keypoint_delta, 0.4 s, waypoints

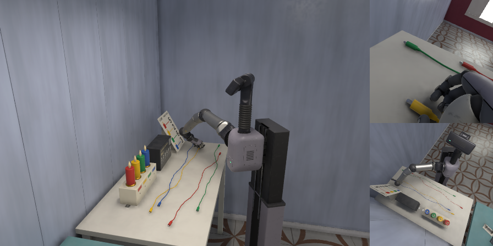R 109 869 2031, 17 89 42, 93 0 -37, 14, tips 14 21 90, 15 58 91, 5 37 63, -9 33 56. Base. Camera 881, 0 31 95, 100 1 0

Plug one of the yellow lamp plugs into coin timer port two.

R500514501496500502504500498t500500500i500500500m500500500r500500500 B500500500
